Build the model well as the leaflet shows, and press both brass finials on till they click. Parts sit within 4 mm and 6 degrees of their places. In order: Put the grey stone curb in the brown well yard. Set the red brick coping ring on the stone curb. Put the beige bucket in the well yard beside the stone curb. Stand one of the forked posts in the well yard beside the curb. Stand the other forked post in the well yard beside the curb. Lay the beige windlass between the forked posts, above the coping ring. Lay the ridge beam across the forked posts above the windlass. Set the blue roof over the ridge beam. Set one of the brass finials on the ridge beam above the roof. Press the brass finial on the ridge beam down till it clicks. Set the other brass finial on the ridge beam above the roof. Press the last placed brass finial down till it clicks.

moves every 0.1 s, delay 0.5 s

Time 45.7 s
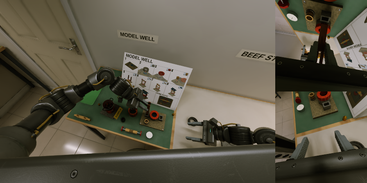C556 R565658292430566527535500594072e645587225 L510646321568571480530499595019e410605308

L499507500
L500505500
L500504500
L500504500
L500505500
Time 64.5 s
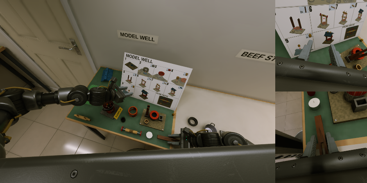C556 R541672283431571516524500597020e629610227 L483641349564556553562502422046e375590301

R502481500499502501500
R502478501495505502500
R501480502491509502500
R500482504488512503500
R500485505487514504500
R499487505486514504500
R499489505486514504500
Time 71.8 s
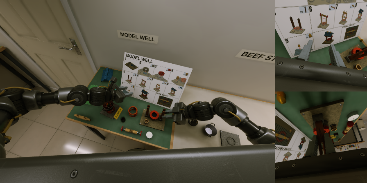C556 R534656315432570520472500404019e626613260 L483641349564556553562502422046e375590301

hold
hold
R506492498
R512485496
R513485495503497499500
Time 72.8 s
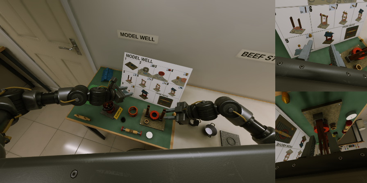C556 R537652314432571520472501404033e629610260 L483641349564556552562502422046e375590301

R505499488513484497500
R504500488513484496500
R502500489513485496500
R501500489513485496500
R500500489513484497500
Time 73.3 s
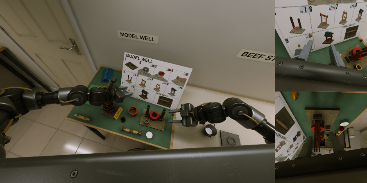C556 R541650309431570518493519402044e634604256 L483641349564556552562502422046e375590301

R499501490512484497500
R497501491512485497500
R496501492513485497500
R494501492513485496500
R493501492513485496500
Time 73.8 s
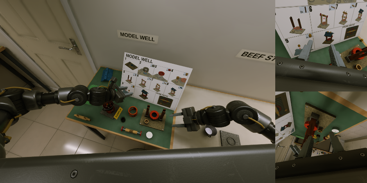C556 R543649303432571516522541411044e637601253 L483641349564556552562502422046e375590301

R493501493513484496500
R492501493512484497500
R491501494512485497500
R489501494513485497500
R488501495513484496500
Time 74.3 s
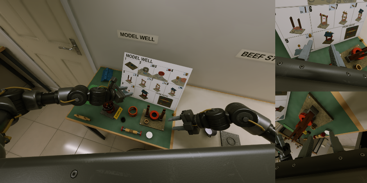C556 R541650298432572513547556432044e637601252 L483641349564556553562502422046e375590301

R488501495513484496500
R487501496513485497500
R486502496512485497500
R484502496512485496500
R484502497513484496500
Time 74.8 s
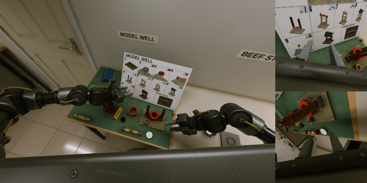C556 R536651295433574511566565463044e634605254 L483641349564556553562502422046e375590301

R483502498513484497500
R482502498513484497500e484511516
R481502498513485496500e484508521
R481502499513485496500e485504524
R480502499512485497500e484503523
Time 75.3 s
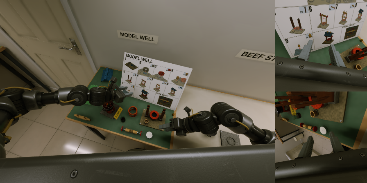C556 R528652293436576509576565498044e627611260 L483641349564556553562502422046e375590301

R479503500512485497500e481506522
R478503500513485497500e480504522
R477502500513484496500e478504524
R477502501512485496500e478502527
R476503501512485496500e476504525
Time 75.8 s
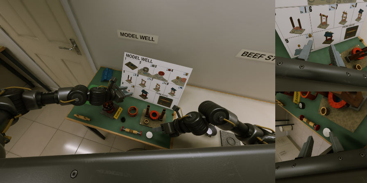C556 R519653292438578510575556534044e619616269 L483641349564556553562502422046e375590301

R476504502513484497500e474505519
R476503502513484497500e474503519
R476504502513485497500e475500520
R476504502513485496500
R476504503512485496500
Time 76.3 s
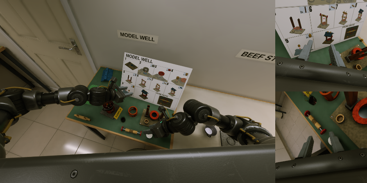C556 R507654293440579511565540565044e608618281 L483641349564556553562502422046e375590301

R477503503512485497500
R481504502512485497500
R485504502511487497500
R490507501507492498500
R494509501504496499500
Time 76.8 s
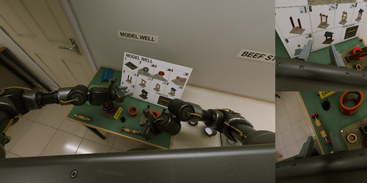C556 R494656294442581512545518588044e595620291 L483641349564556553562502422046e375590301

R498507500
hold
R500500500
hold
R499501500
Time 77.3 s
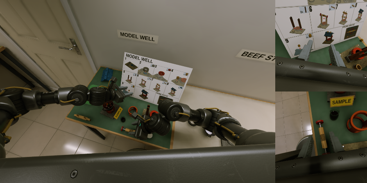C556 R486659295443581514525501597044e585623293 L483641349564556553562502422046e375590301

R497508501
R494516501
R493522501
R493523501500500501500
R494519502
R496513501
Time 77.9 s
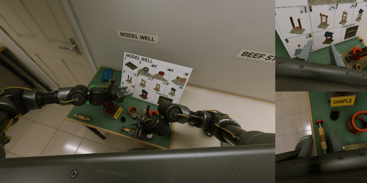C556 R486660295443581515525500597044e585624291 L483641349564556553562502422046e375590301

R497506501
hold
R500500500
R501500500500500500460
R500500500500500500460
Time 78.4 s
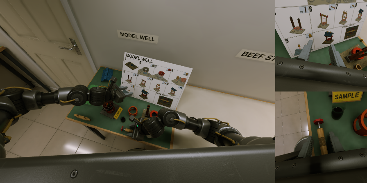C556 R482670296443581514525500597044e585629282 L483641349564556553562502422046e375590301

R500500500500500500460
hold
R500500500500500500471
hold
hold
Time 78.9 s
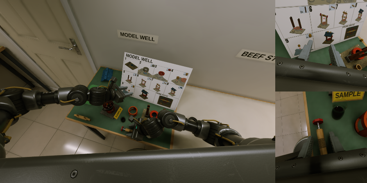C556 R482672296443581514525500597044e586630280 L483641349564556553562502422046e375590301

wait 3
R501490500
R503479500
R511471503
R519467507
R525462511500501499500e511467544
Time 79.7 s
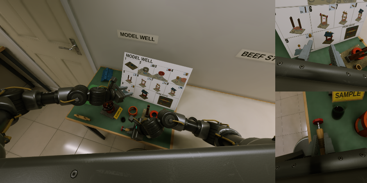C556 R482672296443581514525500597016e585630281 L483641349564556553562502422046e375590301

R527458514e515450557
R526458515e517436562
R526459517499501500500e521434551
R528461521e526436535
R530466524e534444519
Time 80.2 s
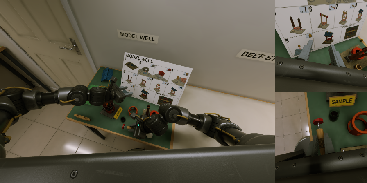C556 R486661297442580515525500597016e587625289 L483641349564556553562502422046e376590301

R535475526
R538485528500501500500
R535496525
R527504519500501500500
R515509510
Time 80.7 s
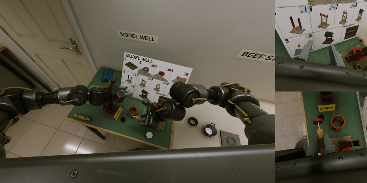C556 R500640306443580516527500596016e597596314 L483641349564556552562502422046e376590300

R505511504
R500509500
hold
hold
hold
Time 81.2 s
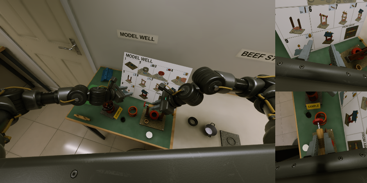C556 R516634318443581516528500596016e616583308 L483641349564556552562502422046e375590301

R500503500
R500507500
R500510500
R500510500
R500509500
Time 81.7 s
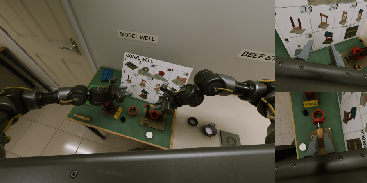C556 R518637319443581517528500596016e619586305 L483641349564556553562502422046e375590301

R501510499
R500509499
R500508500
R500509500
R500512500
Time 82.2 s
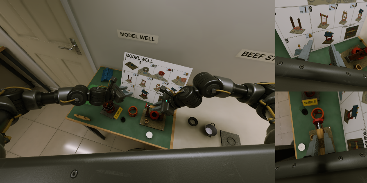C556 R518641319443581517528500596016e619588303 L483641349564556552562502422046e375590301

R500513500
R500513500
R500510500
R500508499
R500504500
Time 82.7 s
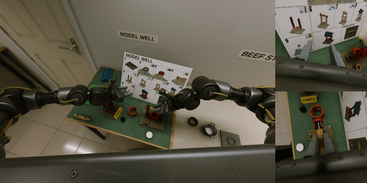C556 R518645319443581517528500596016e619591301 L483641349564556552562502422046e375590301

hold
hold
hold
R500500500500500500515
hold
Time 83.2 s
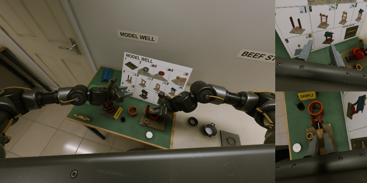C556 R518651319443581517528500596016e619595298 L483641349564556553562502422046e375590301

hold
hold
R500500499
hold
hold
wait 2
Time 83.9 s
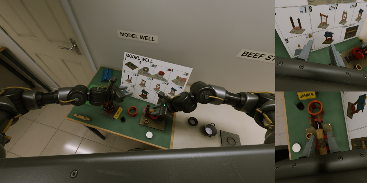C556 R518652319443581517528500596031e619595298 L483641349564556553562502422046e375590301

hold
hold
hold
hold
hold
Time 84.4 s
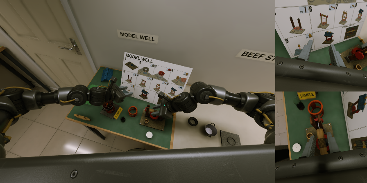C556 R518652319443581517528500596031e619595298 L483641349564556553562502422046e375590301

hold
hold
hold
hold
hold
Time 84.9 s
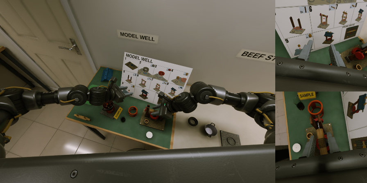C556 R518652319443581517528500596031e619595298 L483641349564556553562502422046e375590301

hold
R506491498 L492494505499496500496
R512481497 L484488512498491499500
R517467500501503501500 L477483517498486499500
R519459503501506502500 L474483518497483499500
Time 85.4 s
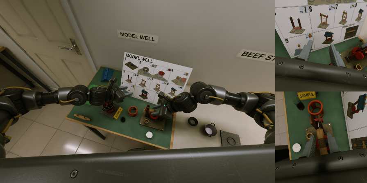C556 R518652319443581517528500596031e619595298 L483641349564556553562502422046e375590301

R523455511502510504500 L473485518496481499500
R526461518503514505500 L475490516496481499500
R534475521504516506500e533476469 L476492514496480499500
R541490518505517507500 L477495512496480499500
R548505512505518507500 L477497510496480500500
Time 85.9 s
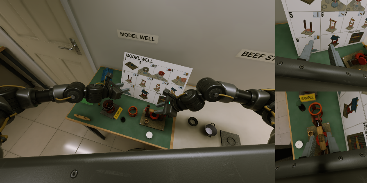C556 R523642319443580519531499595031e623590298 L476636354557557560573499432042e373587300

R552513506505517506500 L476499508496480500500
R554518500504516506500 L476501506496480499500e509491512
R553521495504516506500 L475503504495480499500
R550521488505515505500 L475505502495481499500
R546519484505514505500 L475506501496481500500
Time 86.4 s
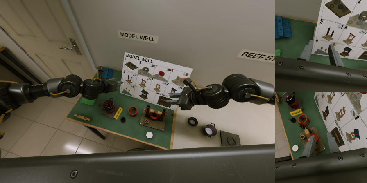C556 R540629327443572539555498584031e638577285 L463632362535561572592493461042e372583301

R536513484504511504500 L475508498496480500500e527493521
R524507487502507502500 L477508496495480499500e533480527
R513504493501504501500 L479509494495482499500e533458532
R504502498 L480509494496484500500e535446532
R500500500 L478509492496484501500e538446528
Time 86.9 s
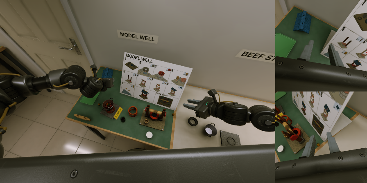C556 R567639324450564559576499565031e651567257 L450633364510566574599490496042e376579307

L476511488495482501500e539456523
L474512483495480500500e539467516
L474513480495479500500e534476514
L474515477495479500500e530485510
L475515474495479500500e525492507
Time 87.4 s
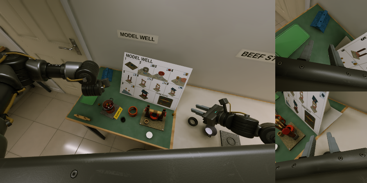C556 R576642320454560565582500558031e653562251 L439637362489570570596488527042e390565320

Re500500500 L476516470495480499500e522494505
L477516466495480499500e521495504
L478517463495480499500e523495505
L479517460495480499500e520499503
L480517457495480499500e511507501
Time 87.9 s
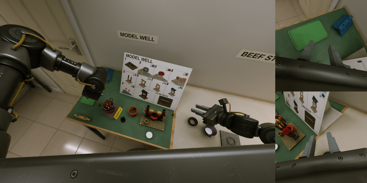C556 R576642320454560565582500558031e653562251 L426643353467575557581491559042e407550328

L481518454495480499500
L483516457495481500500
L487513464496484500500
L492511475497488499500
L494511487
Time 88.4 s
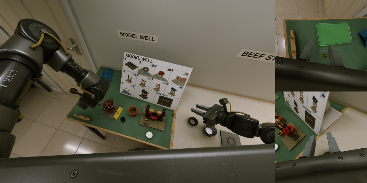C556 R576641320454560565582500558031e653562251 L415651335452580537555494583042e418548330

L496510496499498500500
hold
hold
L500500500
hold
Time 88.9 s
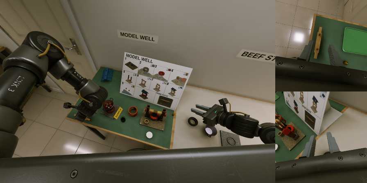C556 R576642320454560565582500558031e653562251 L408658317446582518530499595042e417556329

L499503500
L496511501
L493518501
L491522502
L492522502
L493517501
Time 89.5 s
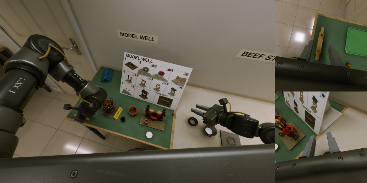C556 R576642320454560565582500558031e653562251 L407661317445582517530500596042e415558329

L496511501
hold
L500501500
L500500500500500500460
L500500500500499500460
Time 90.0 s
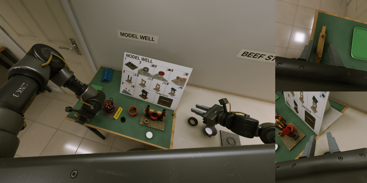C556 R576642320454560565582500558031e653562251 L404670317445582517529500596042e412565327

L500500500500499500460
L500500499500500500472
hold
hold
hold
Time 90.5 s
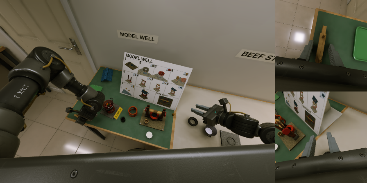C556 R576642320454560565582500558031e653562251 L403672318445582517529500596035e411567327

hold
L500491500
L502481501500502500500
L507474505500510500500
L513472509500518500500
L520468514500524500500e519473506
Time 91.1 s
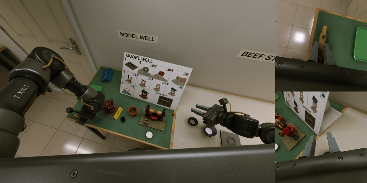C556 R576642320454560565582500558031e653562251 L403672317445582517529500596015e411567326

L526465516500526500500e521471505
L529465516500527501500e524471504
L531467514501527500500e527470505
L533470512501528500500e528471502
L534472511500528500500e523469500
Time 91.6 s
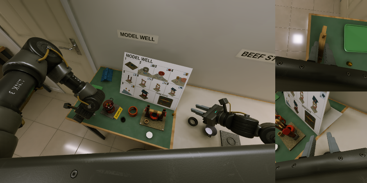C556 R576642320454560565582500558031e653562251 L407661320449582526545500589015e413560328

L535475509500527500500e518471499
L535477507500527500500e510474498
L536480505500528500500
L537481504500528500500
L537484502500527500500
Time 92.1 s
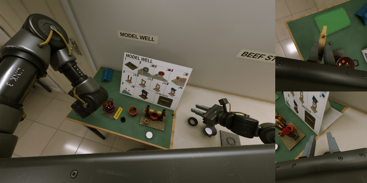C556 R576642320454560565582500558031e653562251 L423644327468582547582500557015e425544330

L537487500500527499500
L538489499500527499500
L539490498500528499500
L540492496500528500500
L540493495500528499500
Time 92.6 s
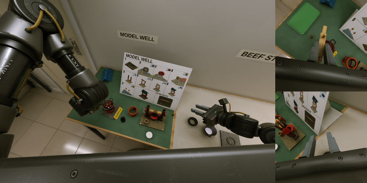C556 R576642320454560565582500558031e653562251 L442633330494582557599501510015e429533329

L541495494500528499500
L541497494500528499500
L541499493500527499500
L542500492500527499500
L543501491499528500500
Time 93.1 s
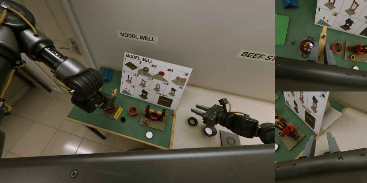C556 R576642320454560565582500558031e653562251 L463628329521582553593501462015e412535328

L543502491499528500500
L543503490499528499500
L543505490499528499500
L543506490500528500500
L543506490500527500500e532507507
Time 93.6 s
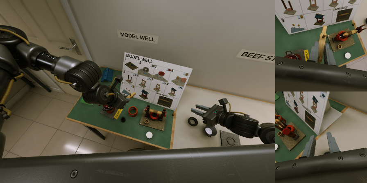C556 R576642320454560565582500558031e653562251 L484627326544582537563501423015e399549325

L542507491500527500500e534504507
L538507492500527500500e534501506
L531506493499525499500
L522506495500522500500
L512508498500514500500
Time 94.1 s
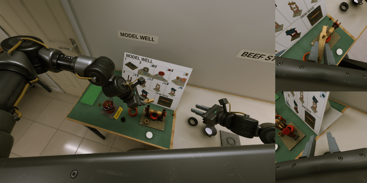C556 R576642320454560565582500558031e653562251 L506629321556582511518501402015e407557327

L503510499500506500500
L500508499
hold
hold
hold
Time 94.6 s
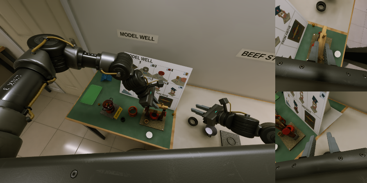C556 R576641320454560565582500558031e653561251 L523632318555582486475500403015e423557330

L499500500
L499502500500501500500
L499505500
L499505500
L499505501
L499504501
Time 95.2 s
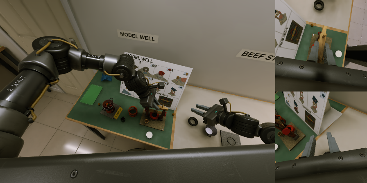C556 R576641320454560565582500558031e653561251 L523634317555582484472500404015e426559330

L500504500
L500504500
L500504499
L500505500
L500505500
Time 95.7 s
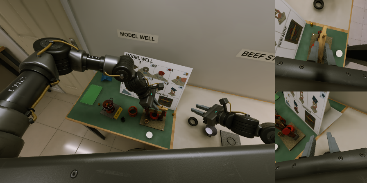C556 R576641320454560565582500558031e653561251 L523636318555582484472500404015e425560329

L500505500
L500505500
L500505500
L499505499
hold
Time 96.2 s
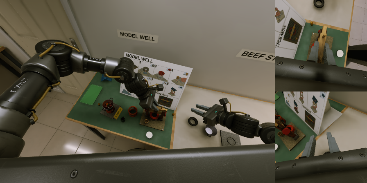C556 R576641320454560565582500558031e653561251 L523638318555582484472500404015e426562329

hold
hold
hold
L500500500500500500514
hold
